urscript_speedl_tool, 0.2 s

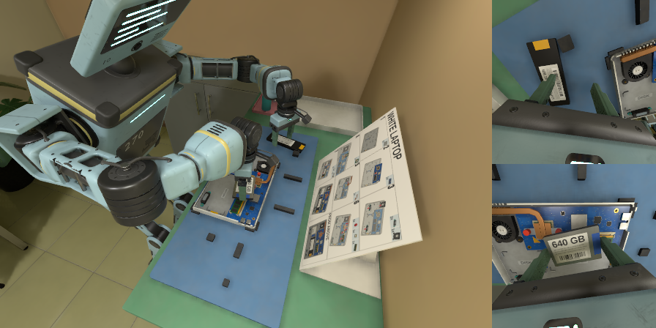R 0 581 488, 0 100 -3, -11 -3 -99, 95. L 148 582 724, 0 100 1, -81 0 -58, 68. Base. Camera 646, 0 71 71, 100 -1 0

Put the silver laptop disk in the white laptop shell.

speedl(in_tool([-0.056, -0.220, -0.010, -0.06, -0.01, 0.38]), a=5) # right
rq_move(56) # right
speedl(in_tool([-0.053, -0.140, 0.004, -0.01, 0.00, -1.10]), a=5) # left
rq_move(98) # left
set_base([0.000, 0.000, 0.00])
